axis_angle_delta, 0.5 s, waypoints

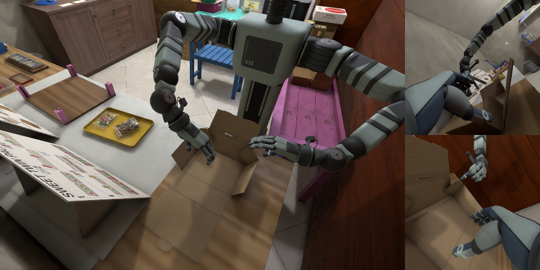R 581 -4 895, 0 9 -100, -3 100 9, 70, tips 12 -1 105, 17 81 106, 3 81 105, -10 82 102. L 465 154 901, 7 -75 -66, -31 61 -73, 72, tips 13 3 104, 17 -82 105, 3 -82 105, -10 -83 102. Base. Camera 911 186 1380, -60 -33 -73, -51 86 3

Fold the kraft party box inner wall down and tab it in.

right position: -4.1 -6.1 1.2; rotation: 0.66 -0.10 0.75 23.1; gripper: 7.1; thumb: 0.0 -0.1 0.0; index: 0.0 0.0 0.0; middle: 0.1 0.0 0.0; ring: 0.0 0.0 0.0
left position: 2.4 1.0 0.4; rotation: 0.53 -0.40 0.74 16.2; gripper: 7.2; thumb: 0.0 0.0 0.0; index: 0.0 0.1 0.0; middle: 0.0 0.0 0.0; ring: 0.0 0.0 0.0
base: 0.0 0.0 0.0
